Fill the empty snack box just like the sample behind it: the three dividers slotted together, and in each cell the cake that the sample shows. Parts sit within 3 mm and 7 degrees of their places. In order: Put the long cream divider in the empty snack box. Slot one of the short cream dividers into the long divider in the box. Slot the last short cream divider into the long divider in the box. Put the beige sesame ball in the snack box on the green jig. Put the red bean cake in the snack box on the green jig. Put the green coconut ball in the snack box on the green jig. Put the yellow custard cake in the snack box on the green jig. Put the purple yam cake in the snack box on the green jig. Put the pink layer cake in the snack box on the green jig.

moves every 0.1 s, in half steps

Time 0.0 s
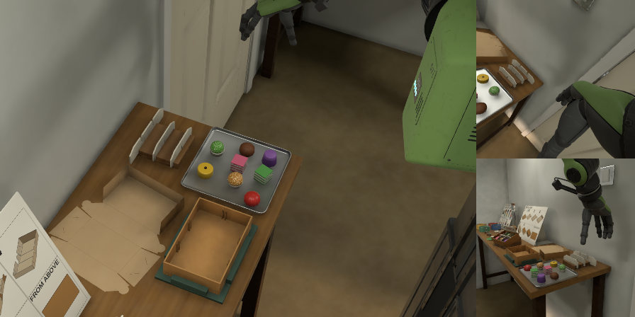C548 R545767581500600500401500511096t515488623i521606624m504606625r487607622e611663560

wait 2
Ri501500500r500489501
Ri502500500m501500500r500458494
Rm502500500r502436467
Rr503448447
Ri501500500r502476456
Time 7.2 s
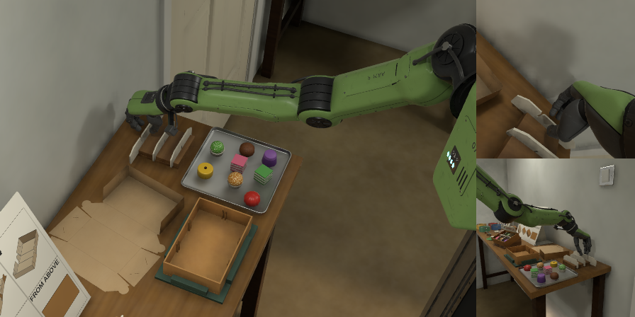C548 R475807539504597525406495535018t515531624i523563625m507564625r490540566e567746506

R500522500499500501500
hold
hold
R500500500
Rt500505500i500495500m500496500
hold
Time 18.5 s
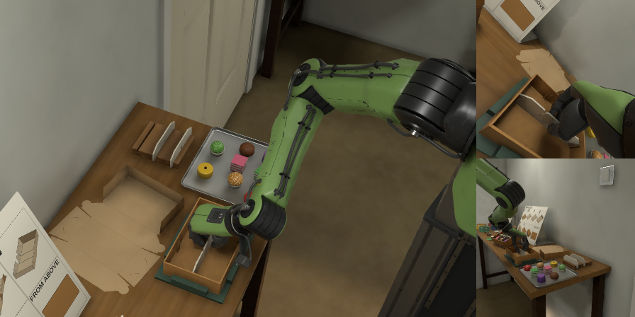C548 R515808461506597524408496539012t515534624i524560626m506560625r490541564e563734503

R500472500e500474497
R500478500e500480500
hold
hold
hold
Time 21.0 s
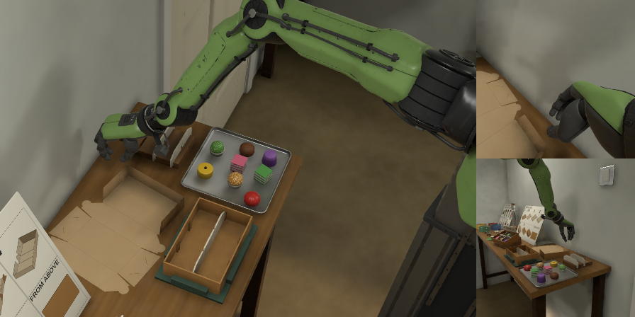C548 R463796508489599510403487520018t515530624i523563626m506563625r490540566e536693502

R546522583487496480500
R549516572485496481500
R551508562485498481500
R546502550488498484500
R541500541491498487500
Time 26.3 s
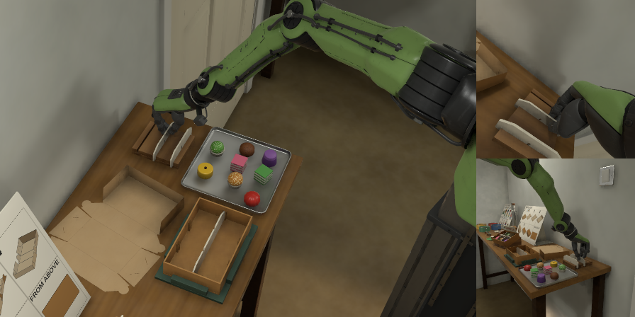C548 R488809541498600509407495536000t515538624i524552625m507553625r490541564e556705516

Rt501507498r500500497
Rr500500497
Rm499497499
Rr500500497
hold
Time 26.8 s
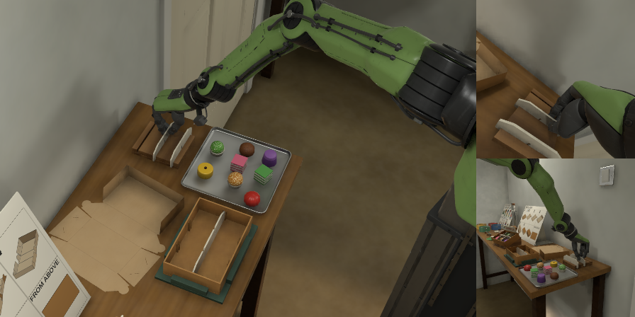C548 R488809541498600509407494536000t515538624i524552626m506552625r490541559e556706516

R501492499e500492500
R501476499t501508498r500501499e500476500
R500458500e499460501
R501448499e496446501
R501444499r500501499e493438501
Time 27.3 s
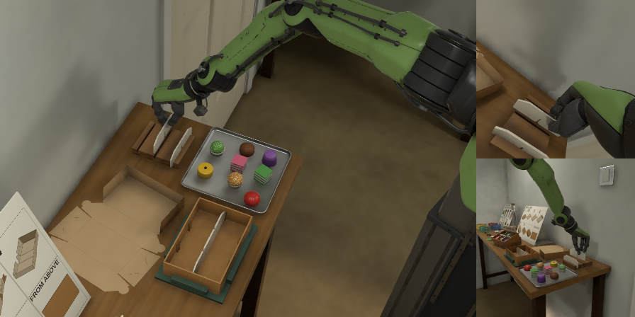C548 R488800541498600509407495536000t515538624i524552626m506553625r490542558e555698516

R503444500e493440501
R503452500e497450500
R501454499e500454500
R501454499e500456500
R500460500e506466500
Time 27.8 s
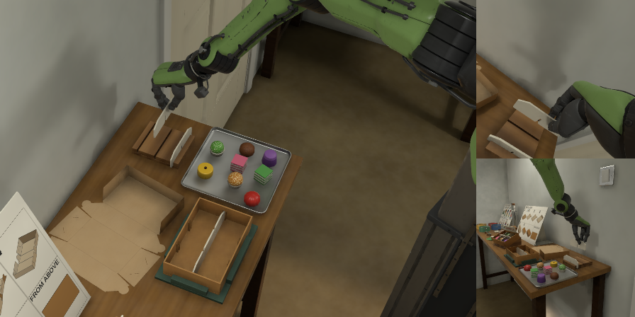C548 R488787541498600509407495536000t515538624i524552626m506553625r490542557e555684516

R501476501e510484499
hold
R500500500
hold
hold
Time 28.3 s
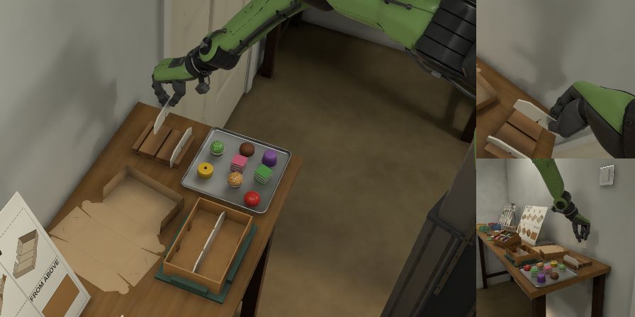C548 R488786541498600509407495536000t515538624i524552626m506553625r490542557e556682516

hold
R498498489500492497500
R494498476499484496500
R490498463499476493500
R488498454499470493500
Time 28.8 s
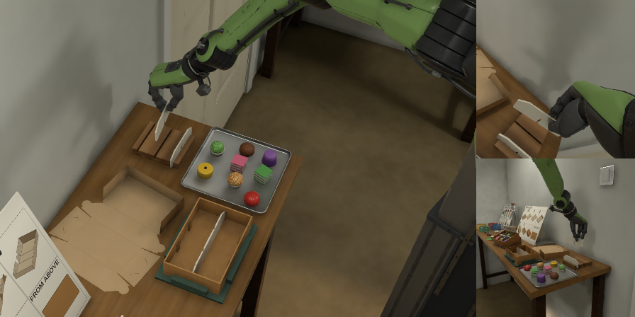C548 R487786536500600509403498523000t515538624i524552626m506553625r490542557e555681516

R490500447498466491500
R494500443496464493500
R495500442496464493500
R495500442497464494500
R498500442497464494500
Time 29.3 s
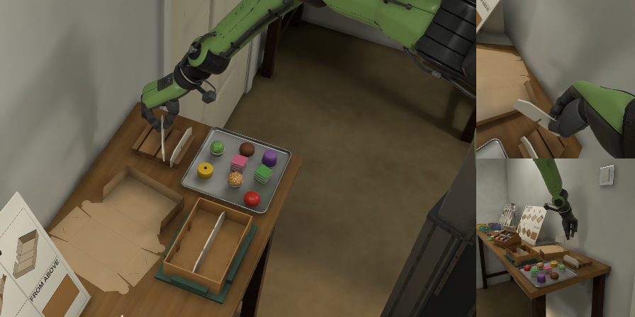C548 R486786520504600507401505491000t515538624i524552626m506553625r490542557e552679514

R502498443496464496500
R507500442496462496500
R510500442497462497500
R512500443497464497500
R517498444496464498500
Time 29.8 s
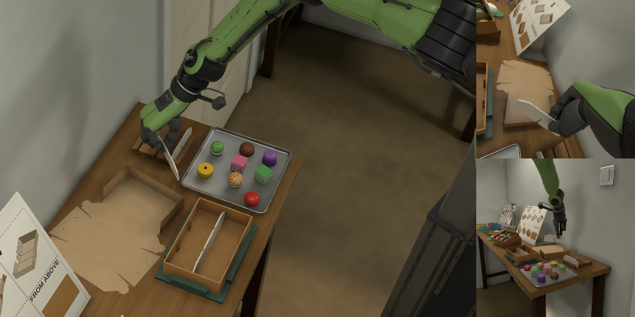C548 R488786505505600506410507458000t515538624i524552626m506553625r490542557e550678514

R521498443496462498500i498495498m500498499
R524498443496462498500
R528498442496464498500
R532498443494464500500
R537500442494462500500
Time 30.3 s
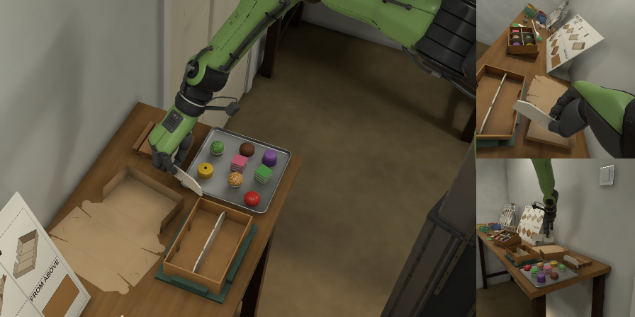C548 R495786490504600504429505430000t515538624i523552625m506553625r490542557e549677513

R541500444496464501500
R545500443494464503500
R549500444494464503500
R550500448496466504500
R547502454497470506500
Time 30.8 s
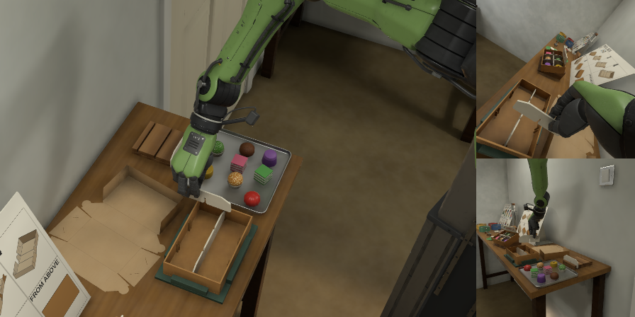C548 R507786476500600501455501410000t515538624i523552625m506553625r490542557e549676514

R541506462497478508500
R532510470498486510500
R519514482498494510500
R509514495497500508500
R501510499497502506500
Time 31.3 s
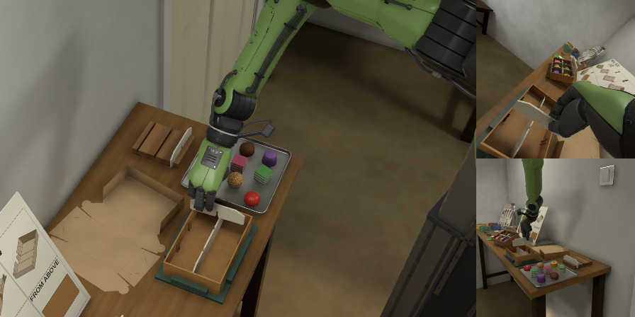C548 R513789471492600498463495407000t515538624i523552625m506553625r490542557e555680516

R500504500
hold
hold
hold
hold
R500506500503504503500
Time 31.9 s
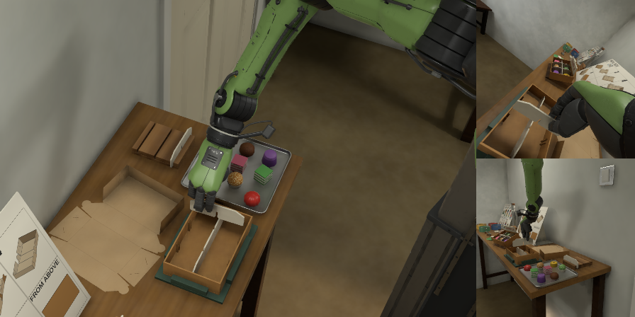C548 R513790471491600498463495407000t515538624i523552625m506553625r490542557e556681516

R500512500503508506500
R501514499503508506500
R501514499501508504500
hold
hold
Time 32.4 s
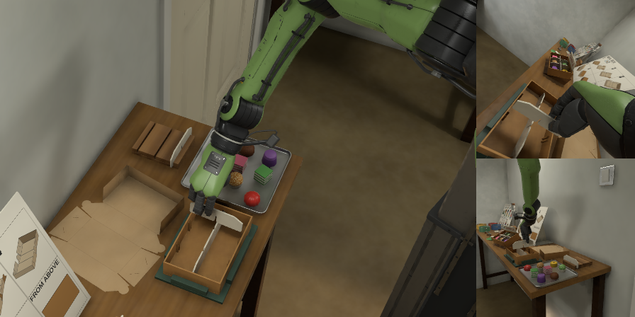C548 R513793470487599500457495410000t515538624i523552625m506553625r490542557e560686516

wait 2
R500502500
R500510500e501512499
R500526500e500526500
R500542500e503542500
R499552499e506554500
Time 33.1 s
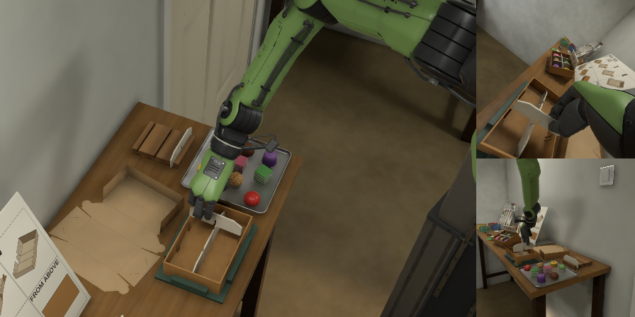C548 R513798471487599500457495410000t515538624i523552625m506553625r490542557e560691516

R499554499t501508497i500496499e508556500
R499550499e506552500
R501540499e494538500
R499524499501498499500e494522500
Re497506500
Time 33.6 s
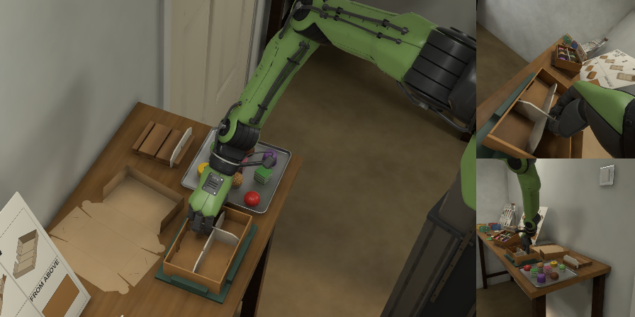C548 R512809470487599500458495410000t515538624i524551626m506553625r490542557e560702516

hold
R501500501
hold
Rt501507498
Rt500503499i499498499m500499499
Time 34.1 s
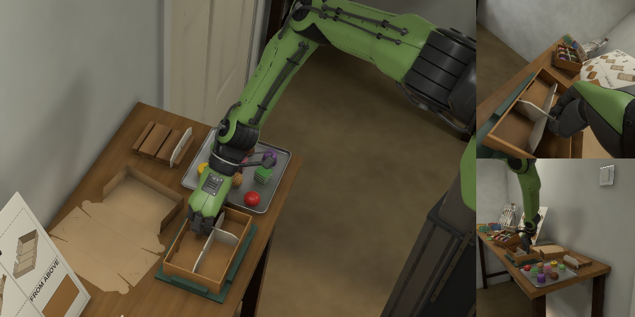C548 R513809470487599500458495410000t515538624i524552626m506553625r490542557e559702516

Rt500499500i500501500m500501500
R500498500t500498500i500502500m500502500
Rt500497500i500503500m500503500
R500498500t500496500i500504500m500504500
Ri500505500m500505500r500500501
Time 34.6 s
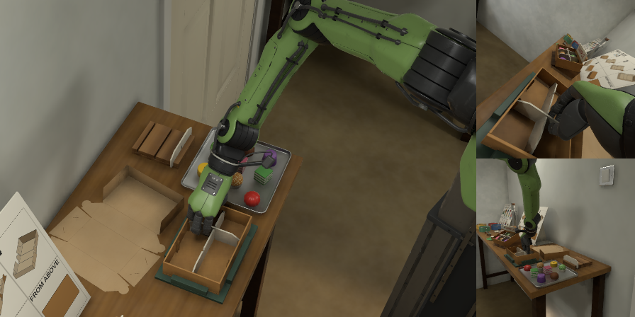C548 R512809470488599501458495409007t515534624i524555626m506557625r490542557e559701516

Rt500499500i500506500r500499504
Rm500502500r500499505
Ri500502500r500499505
R499490501500498497500r500499505
R499476501502494490500t500499501i500501500m500501500
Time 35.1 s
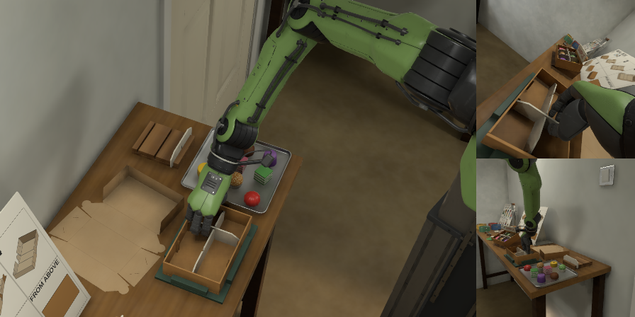C548 R512807471489599501459496409011t515534624i524560626m506560625r490541564e558701516

R499464501501490483500t500496501i500503500m500503500
R497458500498488477500r500500501
R490456504494490473500
R480458513490494471500m500501500
R463466525494506478500
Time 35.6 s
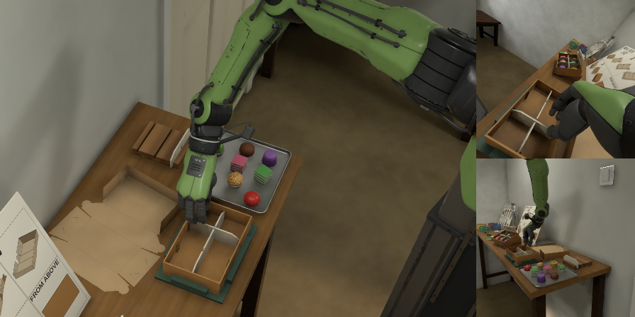C548 R510797472511599496465500406018t515530625i524563626m506563625r490540566e544687511

R448480534503522489500
R440492538514532498500
R439498537517534504500
R442498534517534506500
R445500534515534508500
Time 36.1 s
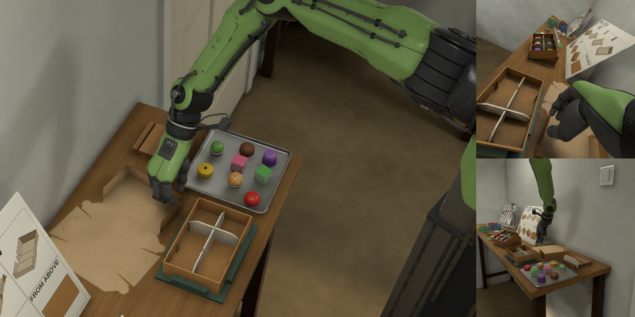C548 R494795482512599504440510420018t515530625i524563626m506563625r490540566e540684508

R450500535514534509500
R456500535514532509500
R462500535514532509500
R466500537514534509500
R473502538514534512500
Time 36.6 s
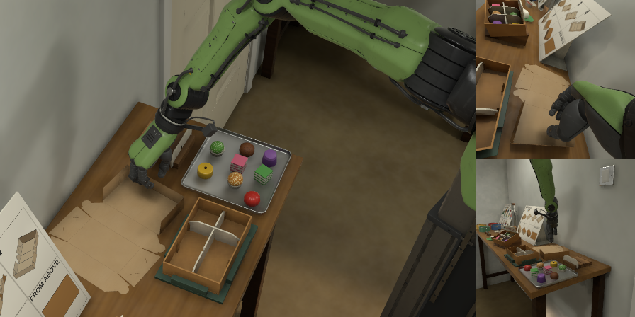C548 R483795492506599514418513444018t515530625i524563626m506563625r490540566e539684508

R478502539514534512500
R484502539514534512500
R488502541512532513500
R491502541514530515500
R494500541512532516500
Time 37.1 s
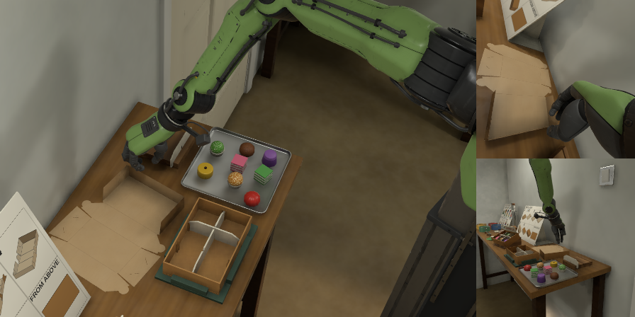C548 R479795503500597524404507472018t515530625i524563626m506563625r490540566e540685509

R498500540512532516500
R501500540513530518500
R505498538513530518500
R511498539512530516500
R518500540512532516500
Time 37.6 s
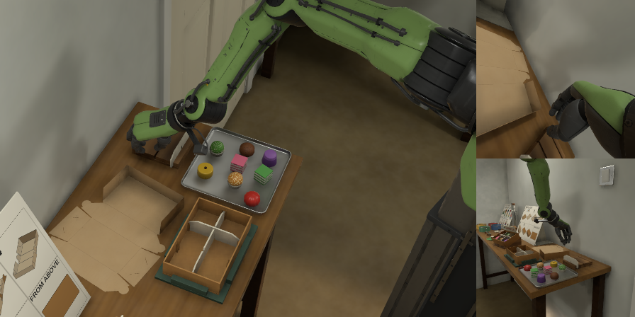C548 R480795514494593535400493500018t515530625i524563626m506563625r490540566e545689512

R525502542511532515500
R535502544509534513500
R543502550509534513500
R551502556507532510500
R557502559505528509500
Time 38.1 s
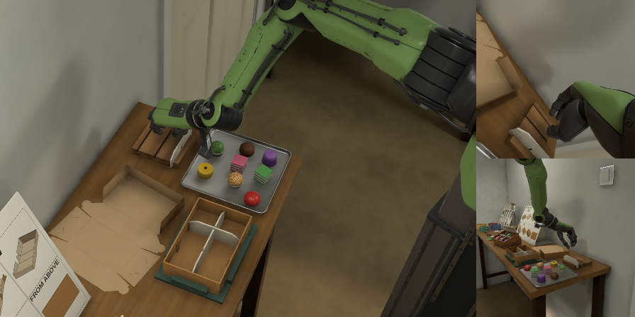C548 R491795528495590544406481529018t515530625i524563626m506563625r490540566e551693515

R554502556501524507500
R546504550497520506500
R530506532496510501500
R514510515493502498500
R503510503
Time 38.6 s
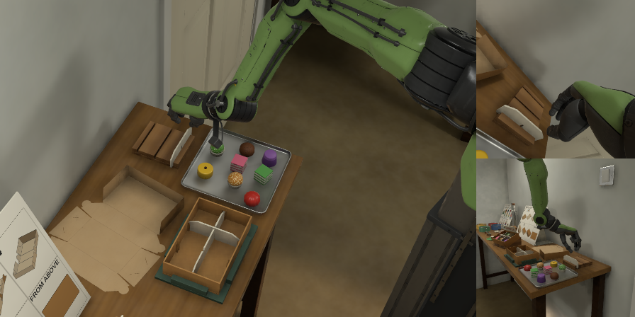C548 R499797537498591541410480540018t515530625i524563626m506563625r490540566e554691517

hold
R501502499499500499500
hold
R500498500500500500500
hold
R500504500
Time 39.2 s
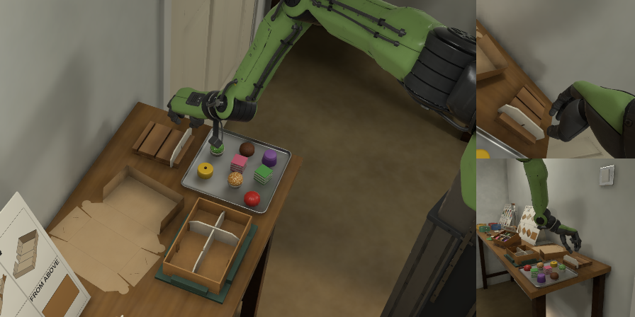C548 R499797537498592540410481540018t515530625i524563626m506563625r490540566e554692517

R500512500e500512500
R501516499e497514500
R501510499e496508498
hold
R500500500
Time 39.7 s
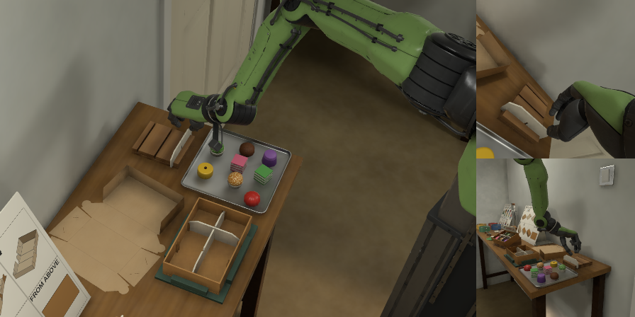C548 R499800537498592540410481540018t515530625i524563626m506563625r490540566e554694517

hold
hold
R500504500496498498500
R500510500493496495500
R499512501489494494500
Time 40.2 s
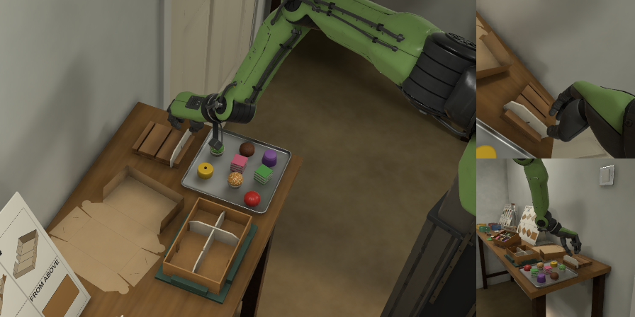C548 R499801537500593537409484539018t515530625i524563626m506563625r490540566e555695517

R499514501488494492500
R499512501487494495500
R500512500486496497500
R499512501486496497500
R500516503486496497500
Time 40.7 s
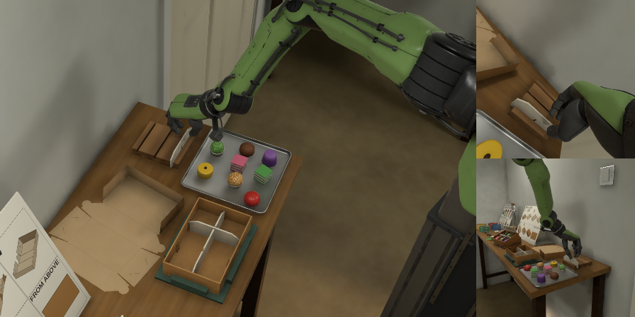C548 R499805537503597525407493536018t515530625i524563626m506563625r490540566e556695518

R500520500490498498500
R500522500494498500500
R500518500
R499514499499500501500
R499508499
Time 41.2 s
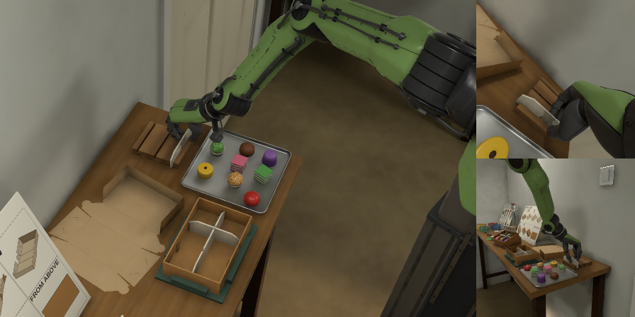C548 R499810537503598521407495535018t515530625i524563626m506563625r490540566e560701517

hold
R500500500
Rt500506500i500495500m500496500
Rt500507500i500494500m500495500
Ri499493500m500495500
Rt500507500i499493500m500495500
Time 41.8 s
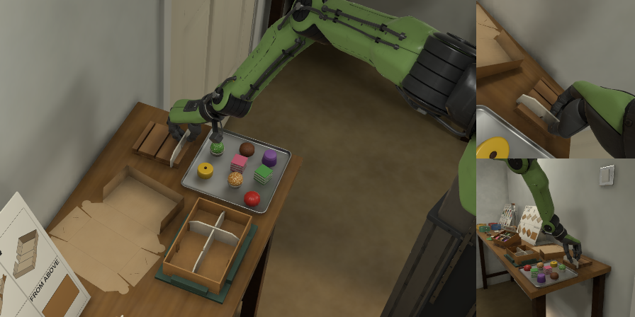C548 R499810537503598521407495535007t515536625i524558626m506559625r490540566e560702517

Rt500506500i500493500m500495500
Rt500506499i500494499m500495500
Rt500502499i500497499m500495500
Rt501507498i499495498m500499499
Rt501511496i498494498m499498498r500500497
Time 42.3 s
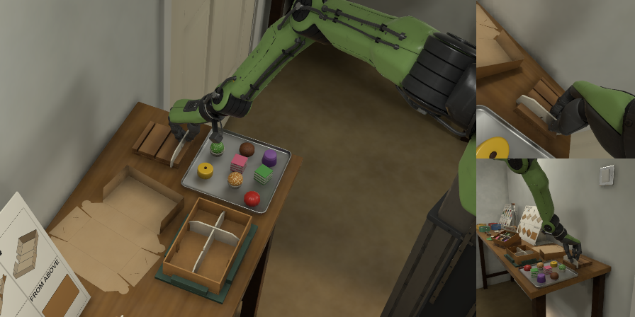C548 R499810537503598521407495535000t515538625i524553626m507553626r490540566e560702517

hold
Rt501510497r500500497
R501498499t501509497r500500497
R500488500e499488501
R500472500e500472500
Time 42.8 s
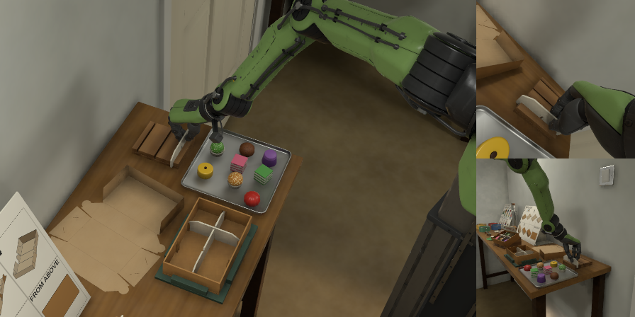C548 R499809537503598521407495535000t515540625i524554626m506555625r490541561e560701517

R501458499i499493497r500501497e500458500
R501450499e499450501
R501452499e499452501
R500460500i498495498m500496498r500501498e503462500
R500478500e504480499
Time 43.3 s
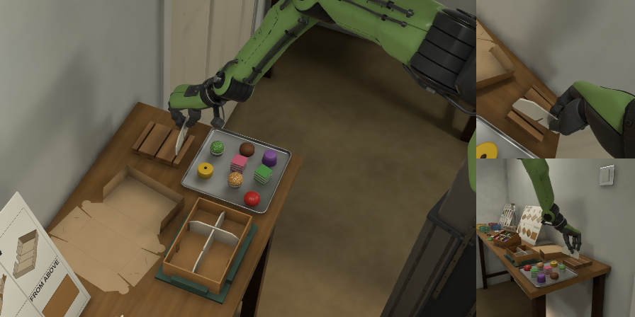C548 R499798537503598521407495535000t514540625i524552626m506555625r490542558e560689517

hold
hold
hold
R500498500
hold
